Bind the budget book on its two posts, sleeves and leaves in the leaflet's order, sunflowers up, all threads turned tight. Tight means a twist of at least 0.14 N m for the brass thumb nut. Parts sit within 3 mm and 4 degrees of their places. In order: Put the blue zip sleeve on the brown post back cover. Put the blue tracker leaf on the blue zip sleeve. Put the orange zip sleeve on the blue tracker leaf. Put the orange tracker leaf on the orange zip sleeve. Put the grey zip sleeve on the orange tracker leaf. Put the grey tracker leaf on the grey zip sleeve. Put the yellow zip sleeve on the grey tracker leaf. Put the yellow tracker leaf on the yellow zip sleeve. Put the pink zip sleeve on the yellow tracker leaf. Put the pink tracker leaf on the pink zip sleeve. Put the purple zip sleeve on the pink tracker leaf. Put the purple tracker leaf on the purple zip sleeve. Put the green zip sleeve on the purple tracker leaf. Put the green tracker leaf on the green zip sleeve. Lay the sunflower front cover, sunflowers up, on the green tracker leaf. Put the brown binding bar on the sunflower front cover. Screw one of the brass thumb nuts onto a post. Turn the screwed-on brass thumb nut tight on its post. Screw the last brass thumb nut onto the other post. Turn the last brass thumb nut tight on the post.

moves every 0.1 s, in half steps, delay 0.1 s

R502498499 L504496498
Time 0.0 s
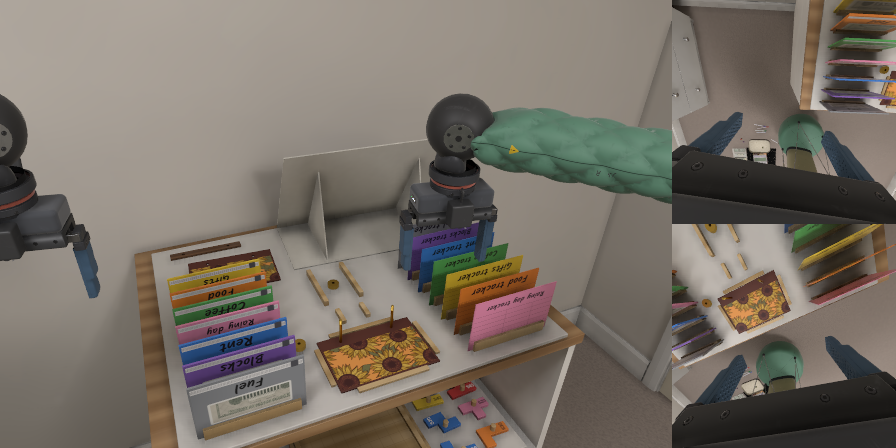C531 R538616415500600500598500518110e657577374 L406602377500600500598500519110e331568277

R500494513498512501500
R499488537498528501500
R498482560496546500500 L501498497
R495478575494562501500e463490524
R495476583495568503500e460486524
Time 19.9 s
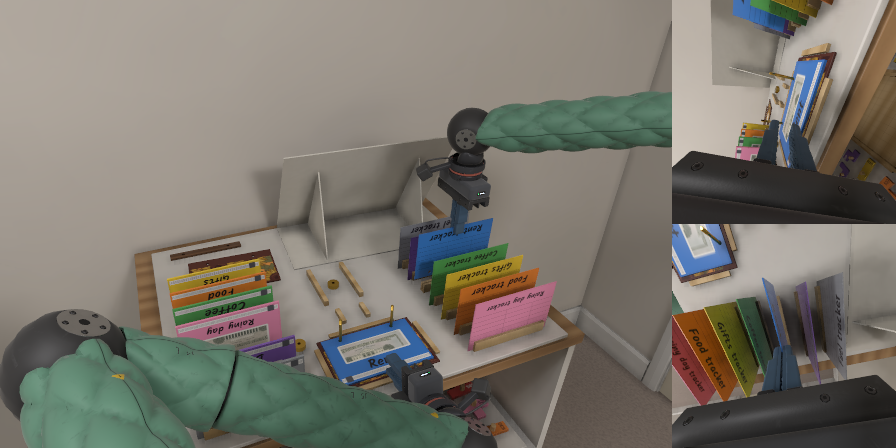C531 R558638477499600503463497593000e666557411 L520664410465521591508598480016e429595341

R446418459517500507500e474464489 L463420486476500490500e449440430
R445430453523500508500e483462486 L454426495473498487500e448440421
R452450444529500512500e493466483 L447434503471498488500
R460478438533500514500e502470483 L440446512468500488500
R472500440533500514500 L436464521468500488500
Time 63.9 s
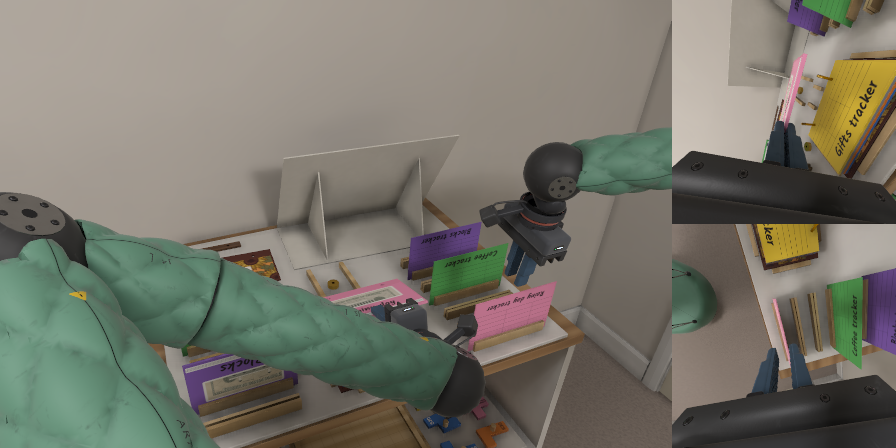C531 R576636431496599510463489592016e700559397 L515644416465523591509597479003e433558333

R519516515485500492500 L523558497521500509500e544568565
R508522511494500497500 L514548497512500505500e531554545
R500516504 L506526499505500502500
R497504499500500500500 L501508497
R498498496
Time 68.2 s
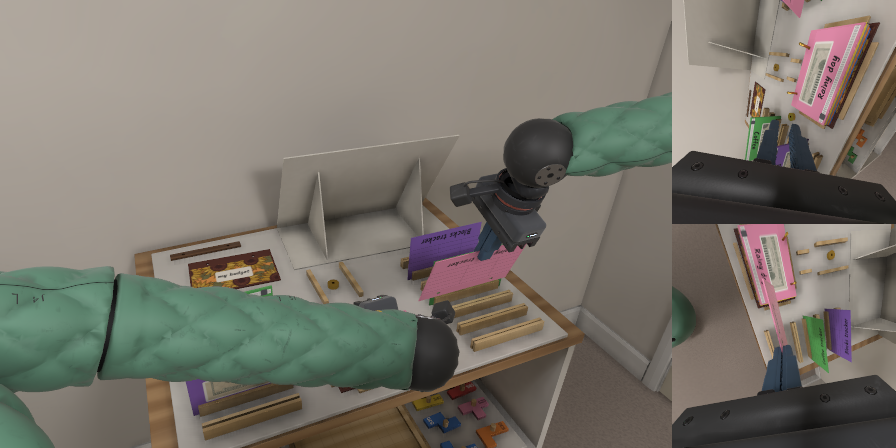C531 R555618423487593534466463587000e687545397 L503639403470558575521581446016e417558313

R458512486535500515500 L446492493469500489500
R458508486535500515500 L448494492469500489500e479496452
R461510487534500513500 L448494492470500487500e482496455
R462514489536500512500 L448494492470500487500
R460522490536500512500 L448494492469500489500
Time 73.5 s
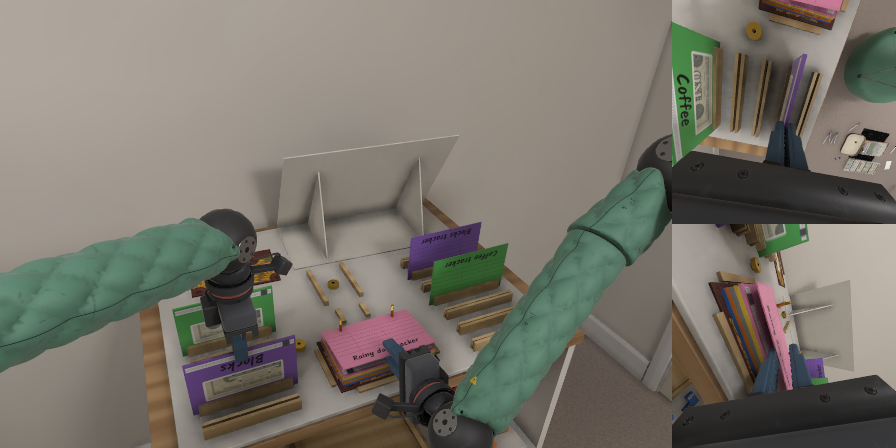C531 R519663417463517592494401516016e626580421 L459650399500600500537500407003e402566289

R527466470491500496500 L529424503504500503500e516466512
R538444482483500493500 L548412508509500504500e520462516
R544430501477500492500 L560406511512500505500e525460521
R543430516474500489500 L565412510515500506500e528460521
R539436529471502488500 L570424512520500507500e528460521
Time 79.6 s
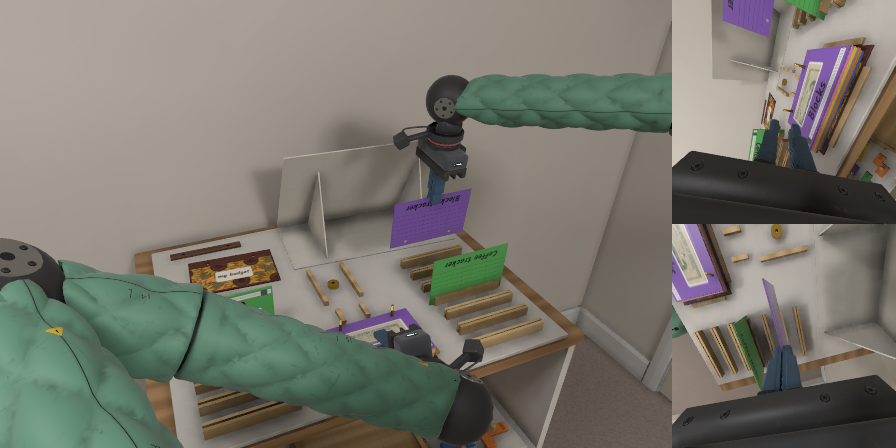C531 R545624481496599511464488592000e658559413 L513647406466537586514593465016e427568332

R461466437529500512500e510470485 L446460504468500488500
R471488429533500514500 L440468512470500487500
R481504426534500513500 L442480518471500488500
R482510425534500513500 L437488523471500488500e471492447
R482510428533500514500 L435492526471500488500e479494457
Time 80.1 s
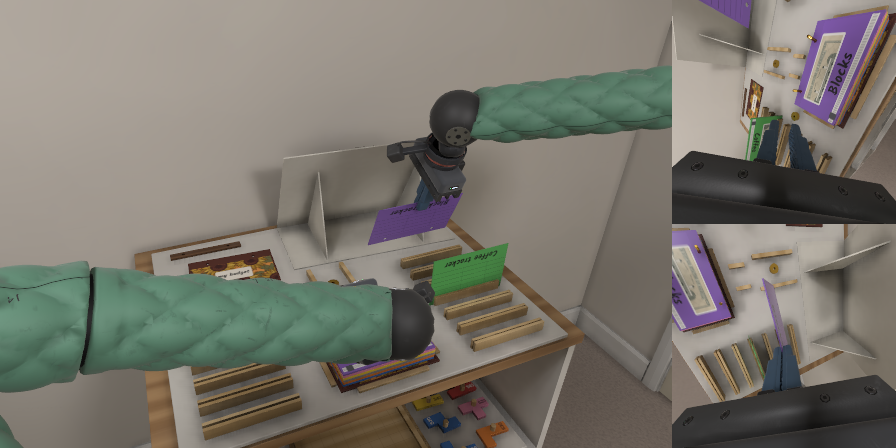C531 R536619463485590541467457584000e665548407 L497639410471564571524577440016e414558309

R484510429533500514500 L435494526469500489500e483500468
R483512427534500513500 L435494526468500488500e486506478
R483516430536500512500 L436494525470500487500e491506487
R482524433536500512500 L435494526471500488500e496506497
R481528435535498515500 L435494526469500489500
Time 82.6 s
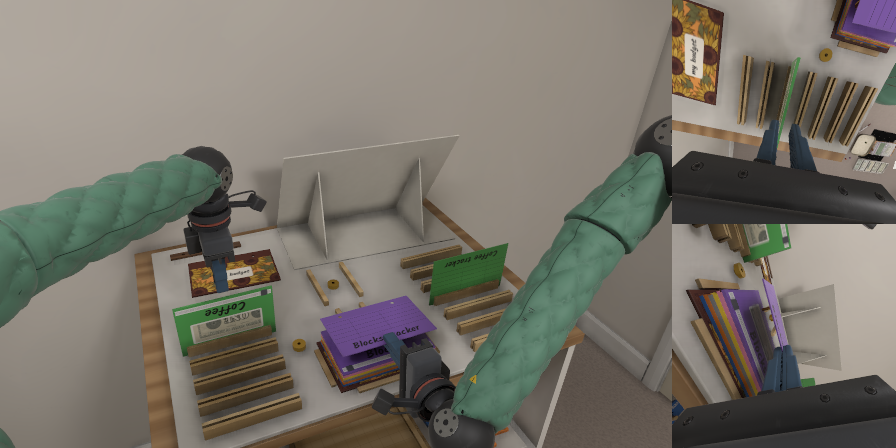C531 R519657416463509593497400509000e622572418 L446640432500600500536500407016e413565310

hold
hold
R502500499 L502512499
R502504499 L504524498
R502510499 L504530498
R502516499e491516505 L502530499
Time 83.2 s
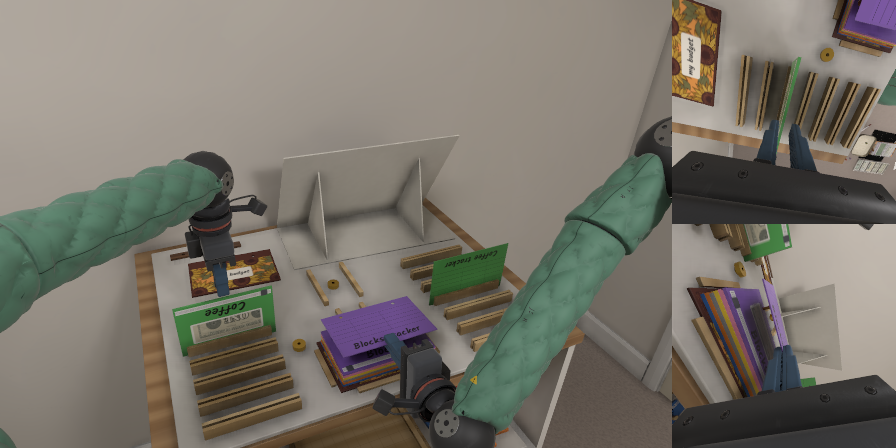C531 R519657416463509592497400509000e622573419 L446643432500600500536500407016e412567311

R502518499492500498500e496510502 L502528499
R503514501485502494500 L504518498
R504506500488500495500 L504508498
hold
hold
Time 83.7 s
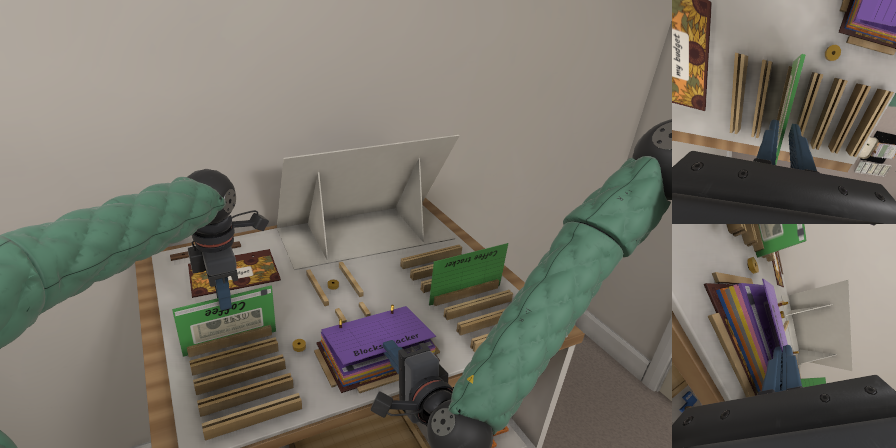C531 R519662417464517592494401516000e623574419 L446650432500600500536500407016e412570312

hold
R502498499500500500516 L501496497500498500484
hold
L504496498
hold
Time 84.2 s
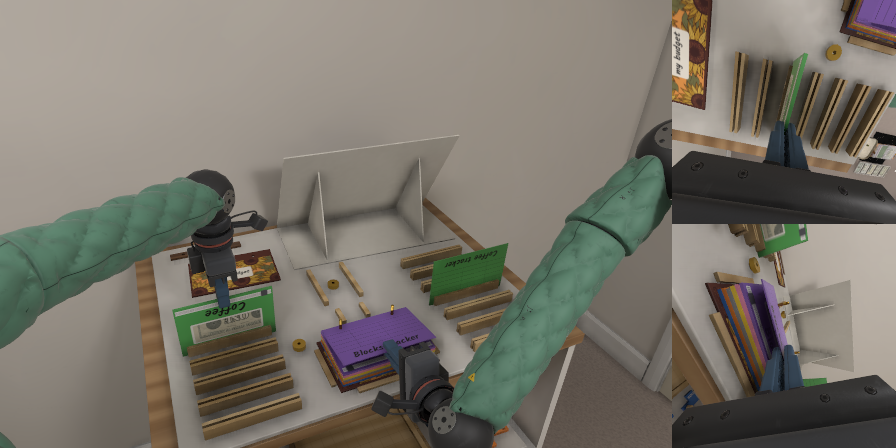C531 R519662417464518591493402516014e623574419 L446650432500600500537500407003e412570312

R503496496 L504492500
R508494482 L506470499e511494517
R516486466 L512444501e514484513
R529466469492502498500 L530422504504502503500e518474513
R538446482483502493500 L547412507509502504500e521468514
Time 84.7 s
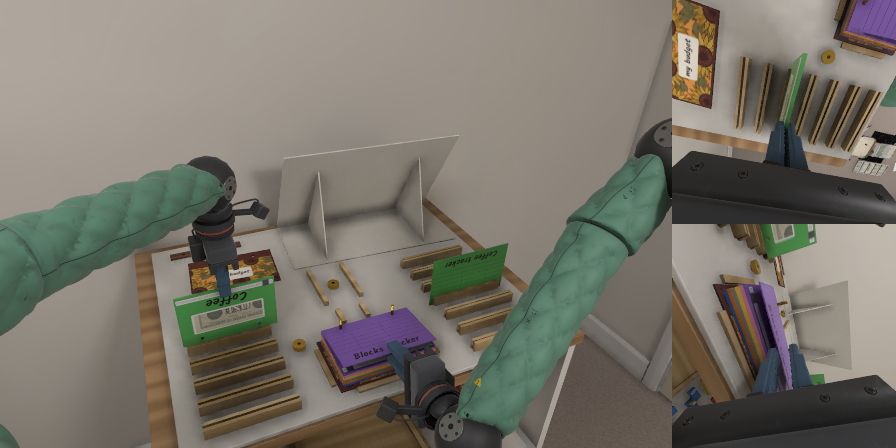C531 R522660412464519591493402517016e623573419 L447643433500600501537501407003e412567311

R544434501476500490500 L559408509512500505500e524464514
R544432515472500490500 L567412510515500506500e526464515
R543438525469500489500 L575420507520500507500e525462509
R543448529468500488500 L576436498525500509500
R540458535468500488500 L572464486532500512500
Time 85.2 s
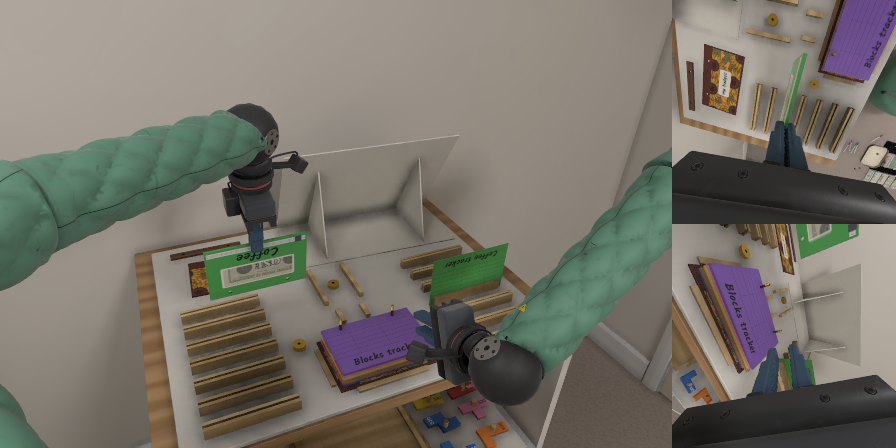C531 R532645414467541585485409538016e647558414 L462622435495599513536514408003e417554311

R537468539469500489500e586476474 L565490476534500513500
R536482546469500489500e574484476 L558504473534500513500
R536490549471500488500 L555510471533500511500
R535494552471500488500 L557510471534500513500
R535494552471500488500 L557510471534500513500e510488506
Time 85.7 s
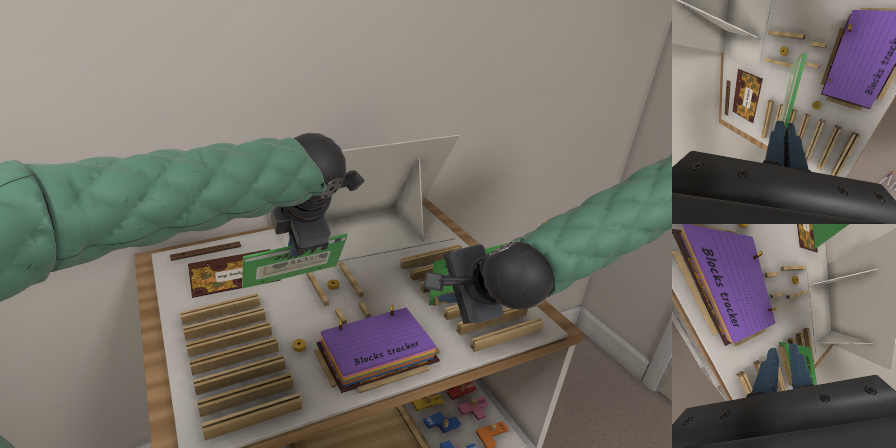C531 R543638427474569568475427564016e671550406 L481620429482587546532550419003e417547304

R535494552469500489500 L559512470534500513500e514488513
R536494549469500489500 L555514471533500514500
R535494552470500487500 L554522473534500513500
R535494552470500487500 L553530476534500513500
R534494550471500488500e501512506 L550538480535500515500
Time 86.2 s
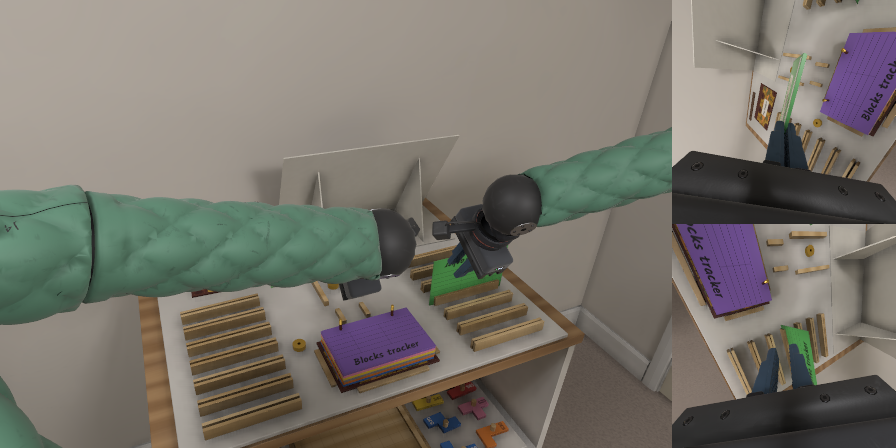C531 R551638441481586547468449580016e681550403 L495624423472567569525574438003e420544307

R535492552471500488500 L551544481537500514500
R534492550471500488500 L550548484534502513500
R535492547471500488500 L549554485534502513500
R536490549470500487500 L549558485537500514500e552562597
R533492548471500488500 L547558486536500512500e561564596
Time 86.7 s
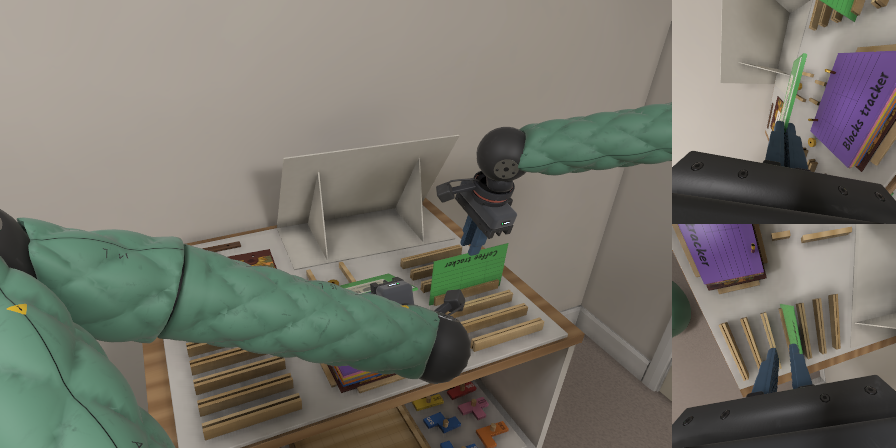C531 R561637455491597521464477590016e682554404 L509637418466537586513593465003e428555325

R526502543475502491500 L542562489531500511500e560574590
R520510537482502492500 L534566491524500510500e551576577
R509518525490500494500 L519554494515500508500e538560554
R499520512 L510538497509500504500e523544533
R497510504 L503516496e514524517
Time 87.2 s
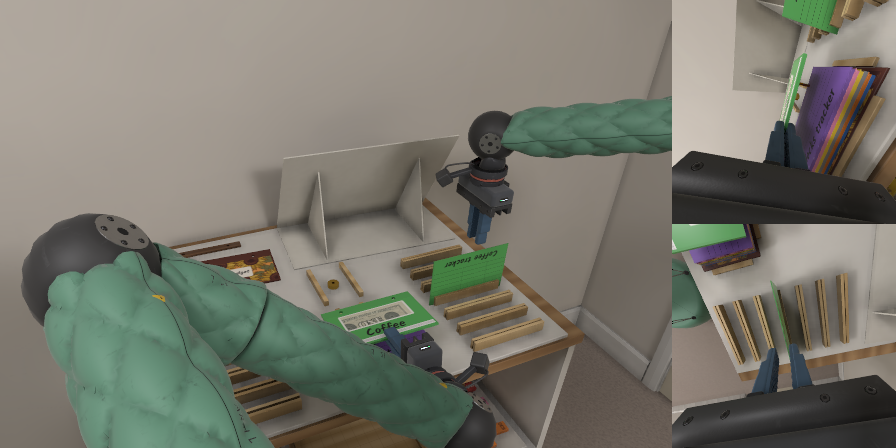C531 R567640467500600500463500593016e677559408 L520655417464510593504599491003e442571346

Le503512505
R501496497500500500500
L499498498
hold
L499498498502500499500
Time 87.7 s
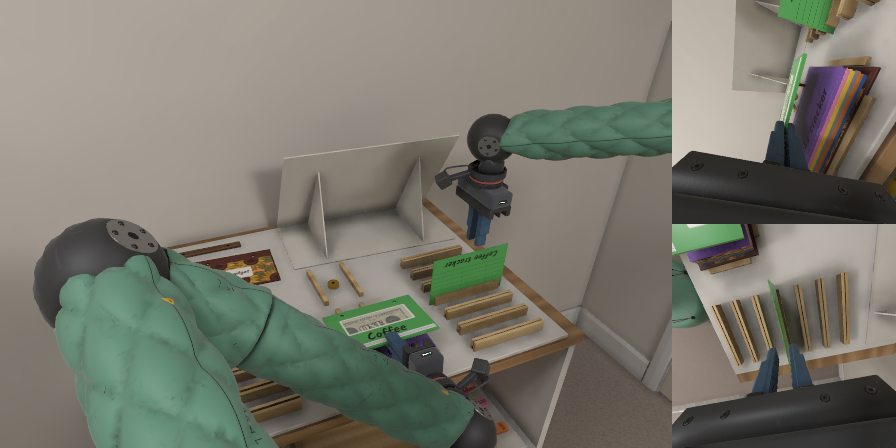C531 R567641468500600500463500593016e677560408 L520656416464509593503600491003e443573348

R495496496
R494496494
hold
hold
hold
R499510498e482508510 L497500499
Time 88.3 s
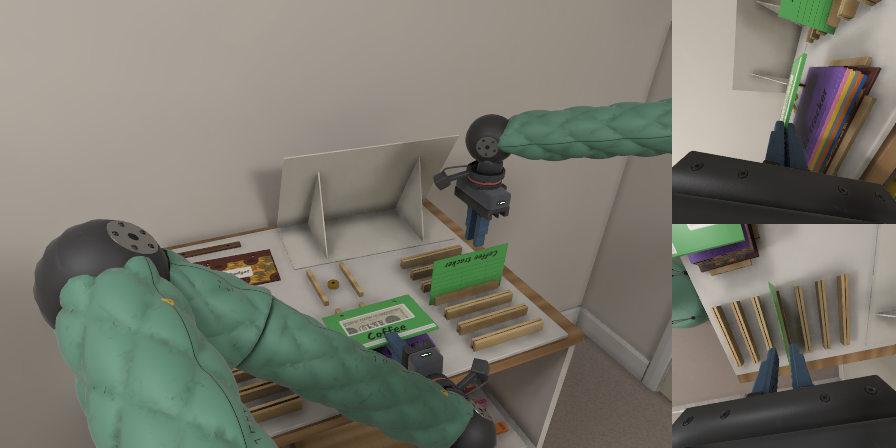C531 R566641467500600500463500593016e677560408 L520656416464509593504600492003e443573348

R499524498 L496502497
R498530496 L496508497e492522502
R498530496 L498514496498500501500e484538500
R499524498 L499516498492500498500e473546492
R501518497 L497514499485500494500e469532485
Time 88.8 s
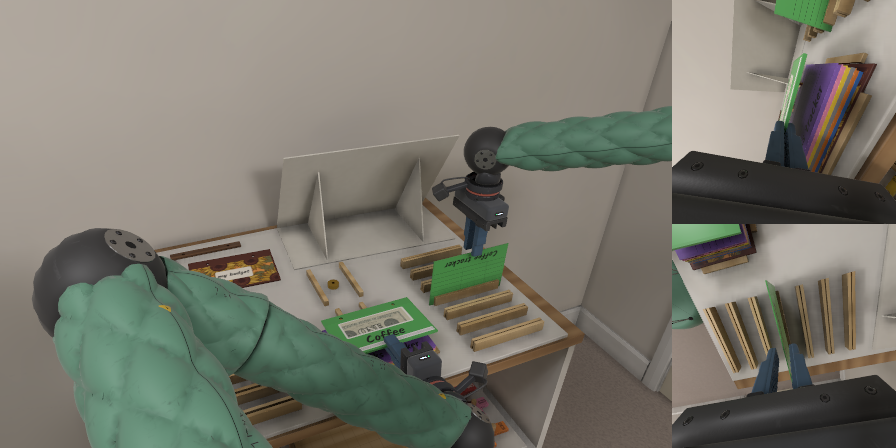C531 R566647467500600500463500593016e676562409 L520659416464509593503600491003e441577348

R500508496 L499506498488502495500
hold
L501496497500500500500
hold
R499498498500500500484 L499498498500500500513
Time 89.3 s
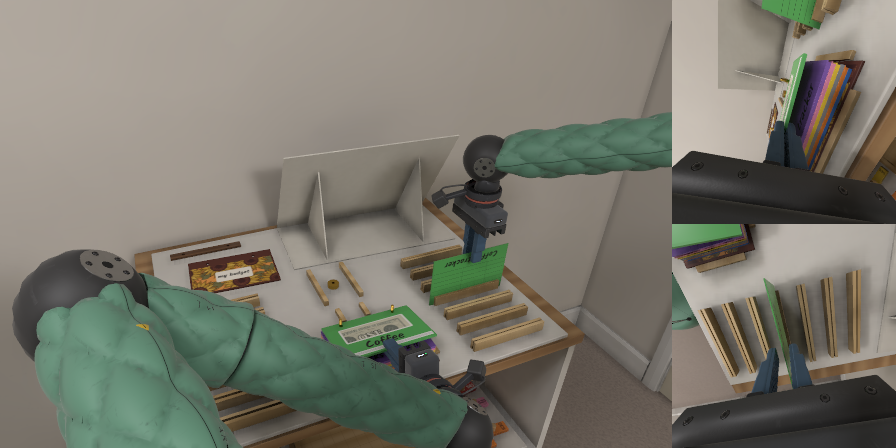C531 R566650467500600500463500593016e676563410 L519661417464518592506598483003e437580346

hold
hold
hold
R498492496 L502496495
R495470496 L506494481
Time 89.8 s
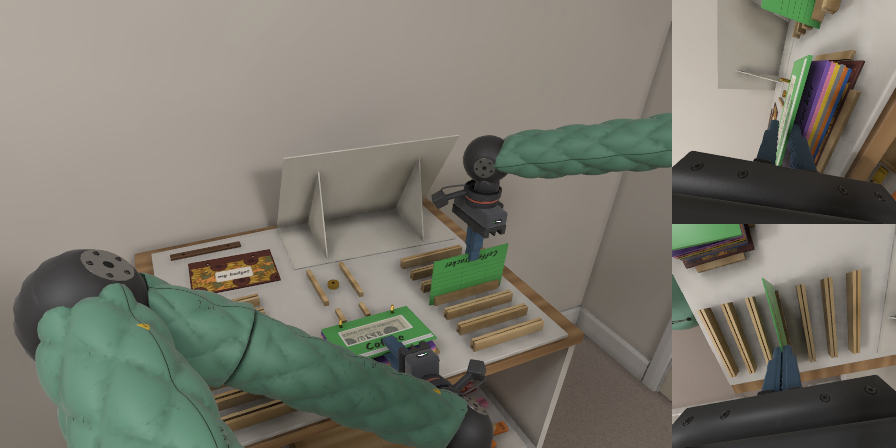C531 R566651467500600500463500593000e676563410 L519661417464518592506598483016e437580345

R491444491e484484500 L509488466
R476422481505500502500e479470495 L500468459494500497500
R458410473511500503500e475466495 L485448460485500492500
R447406465511500503500e469464494 L469436467476500490500
R445412461514500504500e467462493 L461436478474498489500
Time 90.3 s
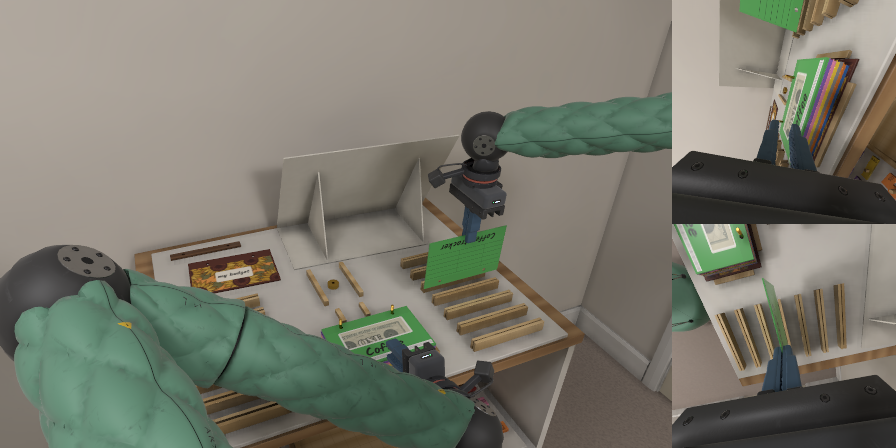C531 R561635464498600504463496593000e675556407 L519655409465524590509597478016e433575340

R443422458520500507500e474462489 L457442487471498488500
R444438455526500511500e480464488 L456452490471500488500
R453464451532500512500e489470488 L453460493471500488500
R463488449533500514500e496478488 L451468494471500488500
R471506450534500513500 L452478499469500489500
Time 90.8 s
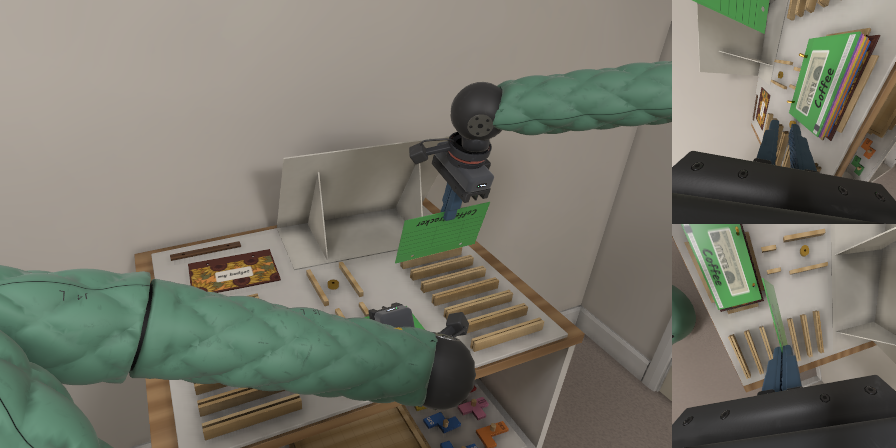C531 R548618454492597522464477591000e672543402 L509642405468548582518588456016e419561318

R473510453534498513500 L453488501469500489500
R473510453535498515500 L452492503471500488500e474494452
R474510452535500515500 L450494504471500488500e478496460
R473512451534500513500 L449496503471500488500e484498466
R473516451534500513500 L451494502471500488500e484502470
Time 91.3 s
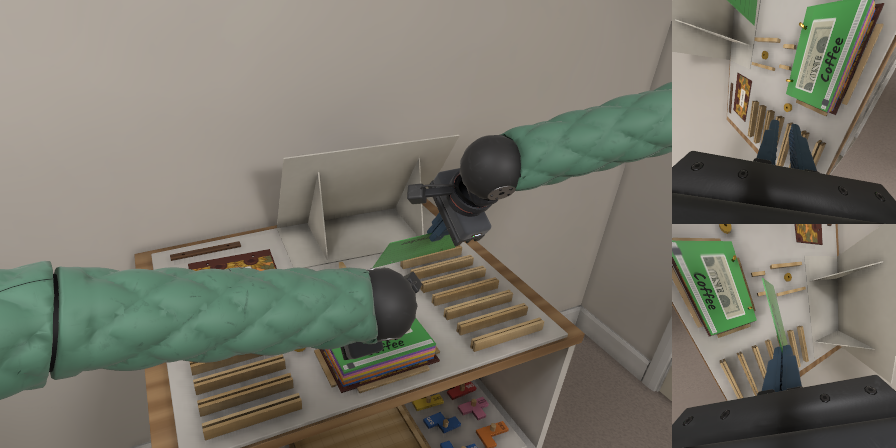C531 R539621440478581554470442575000e671538399 L494638406475574563527567431016e411557302

R474522455534500513500 L454494502471500488500
R474528460534500513500 L454494502471500488500
R471538463535500515500 L452494503469500489500
R470544466535500515500 L452494503472500490500
R472550465536500512500e408548541 L454492502472500490500e497508504
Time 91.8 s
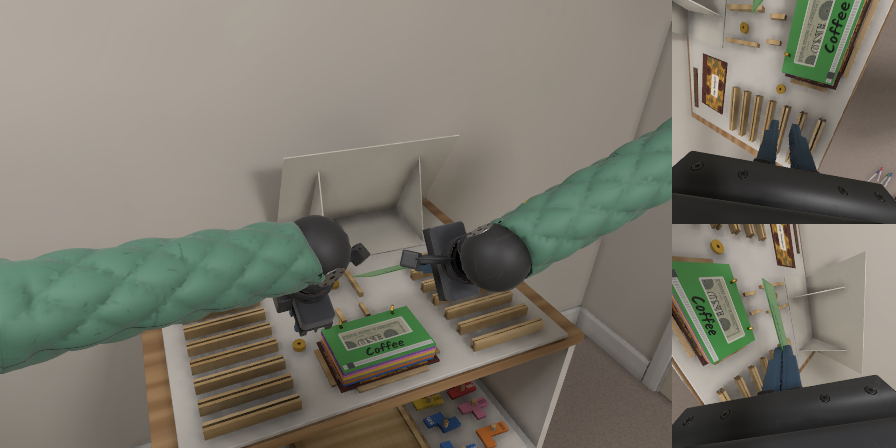C531 R531628429469556577480417552000e659540404 L480637407485591539533542416016e407558294

R472554465536500512500e397552537 L455492501471498488500e500508509
R470554466535500515500e393562537 L455490501471498488500e503512514
R471560468534500513500e389574535 L455492501472500490500
R475564470531500511500e394576530 L462492500475500491500
R480564476524500510500e408576523 L469492501478500494500
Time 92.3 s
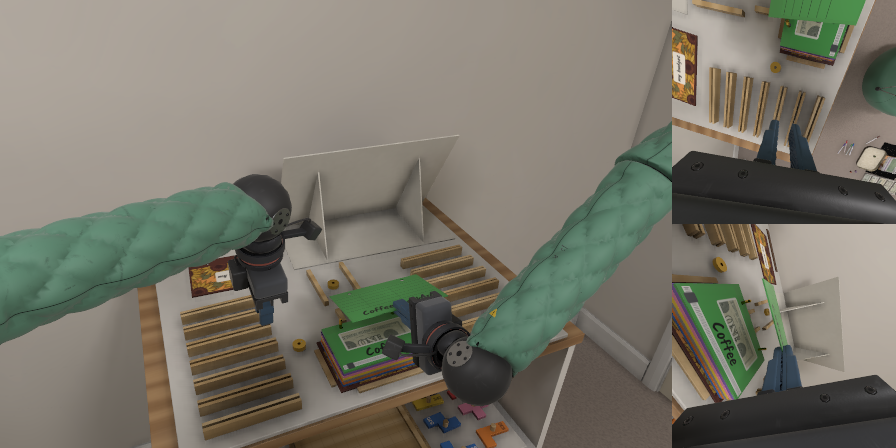C531 R523642420465526590490404525000e632554413 L468636407494599516537517409016e406560293

R488554486517500507500e431564515 L478492501484500495500
R496536493509500504500e459544508 L488492499489500497500
R499518494504500503500e481528506 L496492497
L501496497
hold
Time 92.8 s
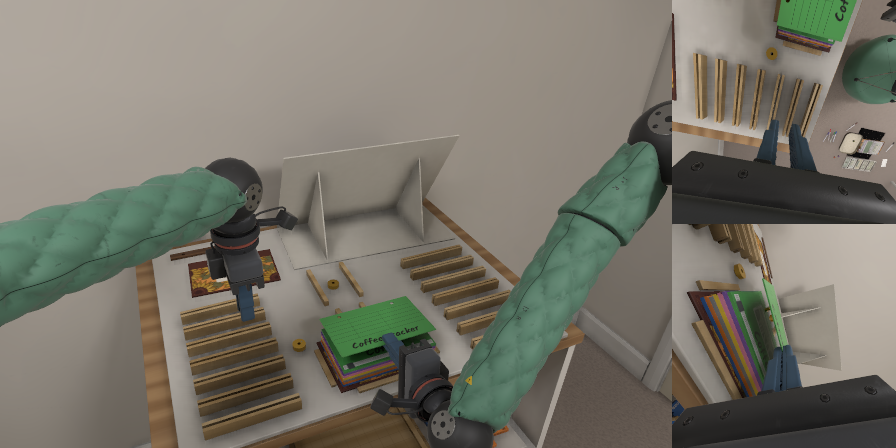C531 R519657416463509593497400509000e617567416 L461635408500600500537500407016e406561295

hold
R503498501
hold
R504498500
R507498501
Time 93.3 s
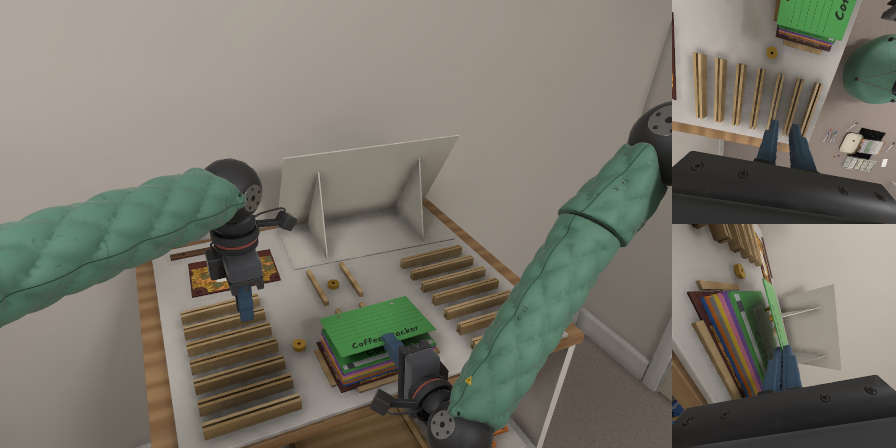C531 R519657416463509593497400508000e617567416 L461635408500600500537500407016e406561295

hold
R504496500
hold
hold
R502500499e504518507
R504502498e513530511
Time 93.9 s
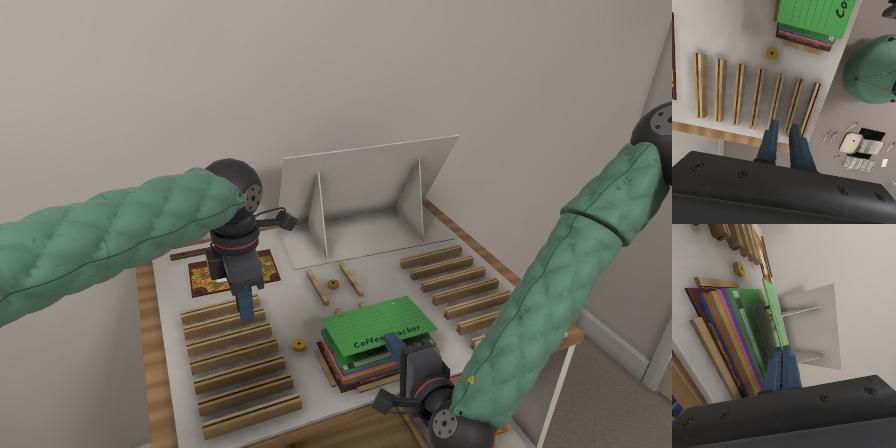C531 R519657416464509593497400508000e618567416 L461635408500600500537500407016e406561295

R504508500e514538513
R502514499e515540515
R500512500492500498500
R502510499483500493500
R503500501488500495500
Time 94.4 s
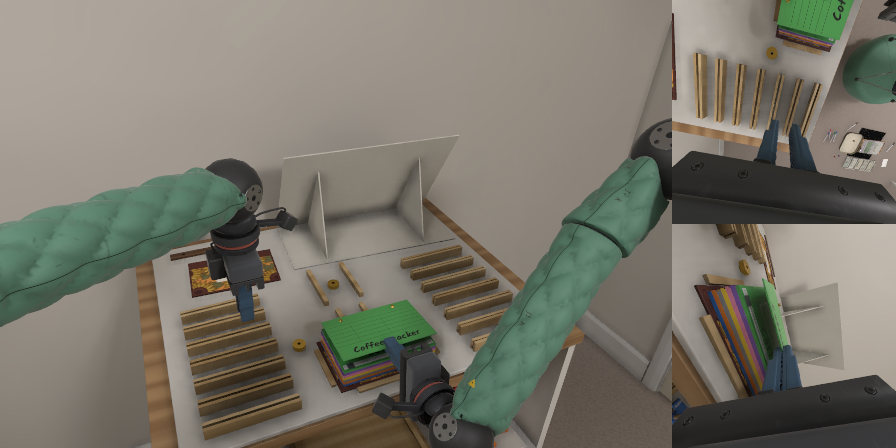C531 R519660417464512592496401511000e621574419 L461635408500600500537500407016e406561295

hold
hold
hold
R502498499500500500516
hold
R504496498
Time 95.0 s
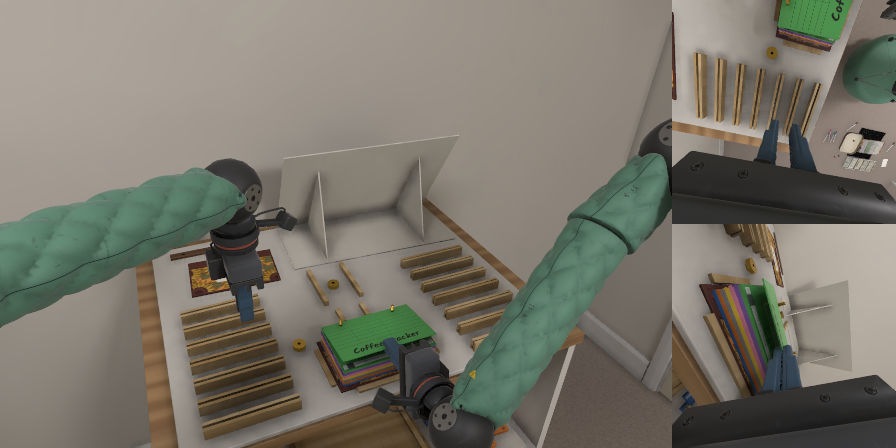C531 R519660417464517592494402516004e624573419 L461635408500600500537500407016e406561295

hold
R507494487
R515490469
R527472465492500498500e518482495
R540446481480500493500e564450488
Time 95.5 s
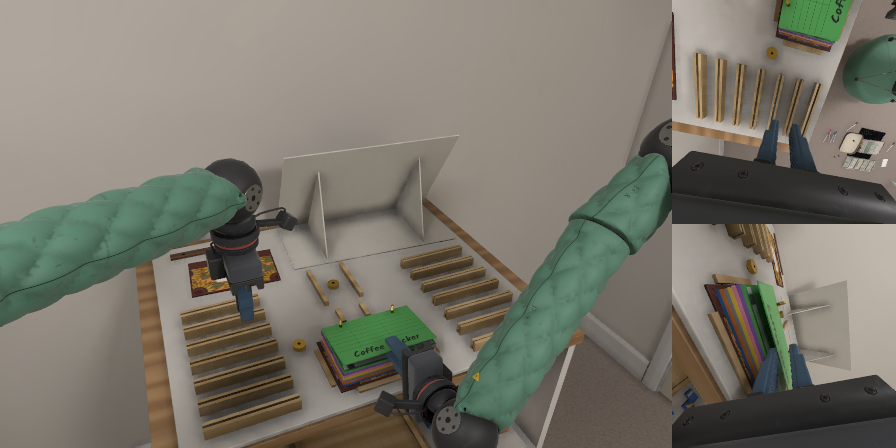C531 R521660414464517592493402516016e624573419 L461635408500600500537500407016e406561295

R550430500474500489500e602436483 L504494498
R553428514468500488500e618436475
R549438523466500487500e618444470
R547452527466500487500e605458468
R545464533466502487500e596468471
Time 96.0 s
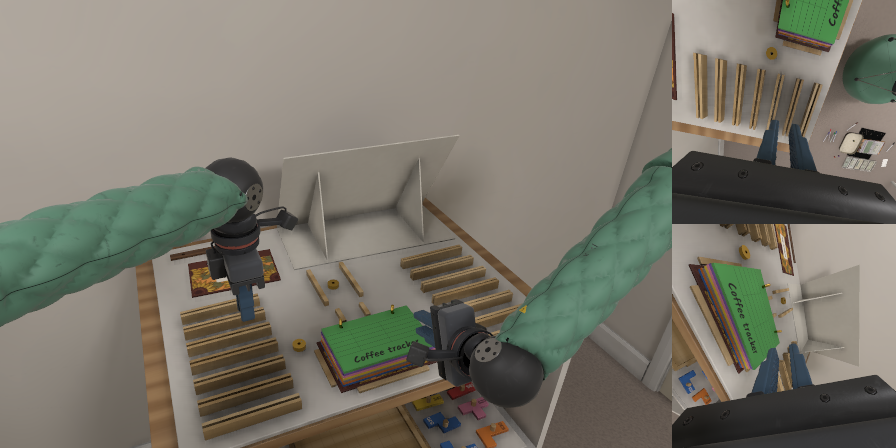C531 R532645414466540585485408537016e650556413 L461635408500600500537500407016e406561295

R542476536466500487500e583480473
R542484539466500487500
R540490540467500489500
R541494542466500487500
R541494542466500487500
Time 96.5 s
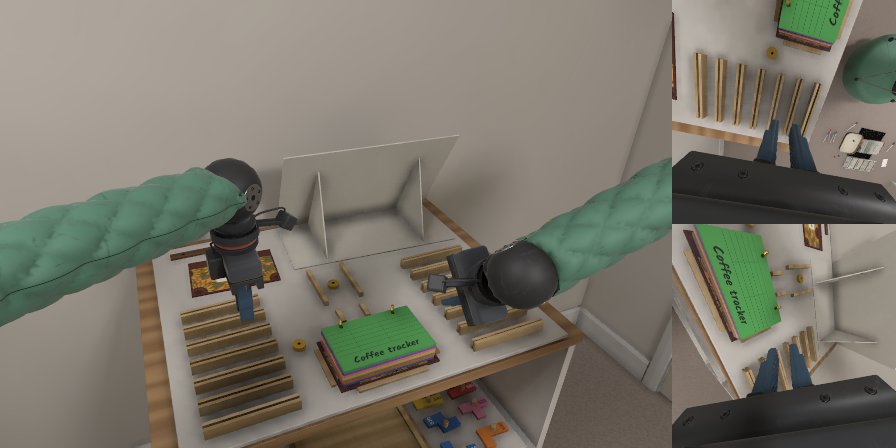C531 R544638425475571565474430566016e673550405 L461635408500600500537500407016e406561295

R542494541466500487500
R542494541466500487500e524506494
R540494540466500487500e512508498
R540492540466500487500
R542492539466500487500
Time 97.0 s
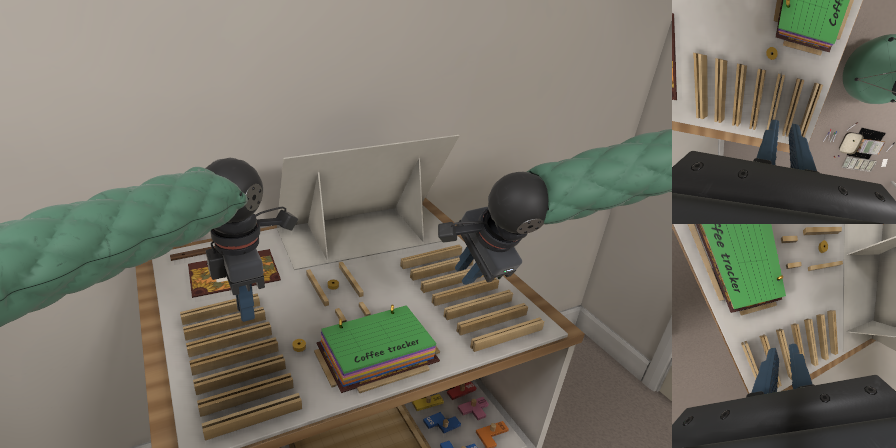C531 R555637437485591538466459585016e684550401 L461635408500600500537500407016e406561295

R541492537467500486500
R541490537468502488500
R536490533471502488500e482516517
R530492527476500490500e479512516
R519494519483500493500e478512514
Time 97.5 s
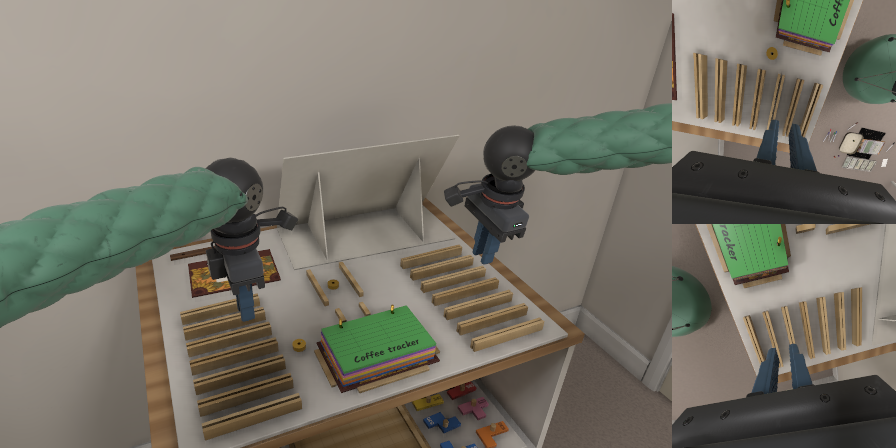C531 R564636447495599511464488592016e685555403 L461635408500600500537500407016e406561295

R512496509491500496500
R505496502496500497500
hold
hold
hold
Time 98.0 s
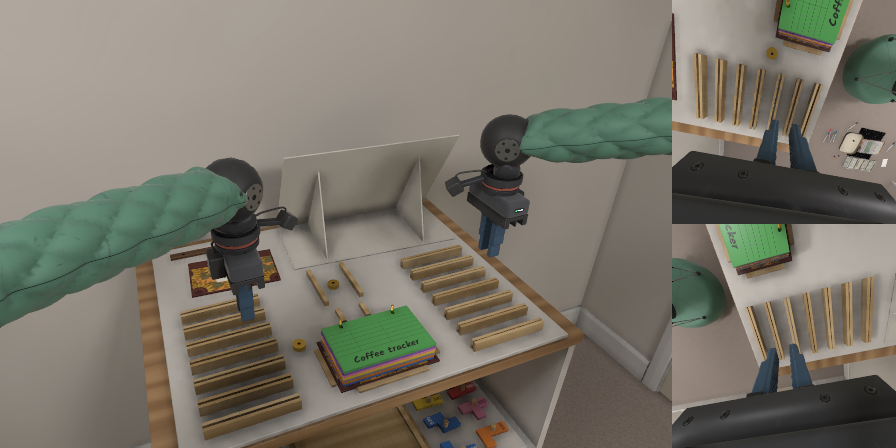C531 R568635450500600500463500593016e684555404 L461635408500600500537500407016e406561295

hold
hold
R499498498
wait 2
R501496497
hold
B501500500
B504502500
B508506500
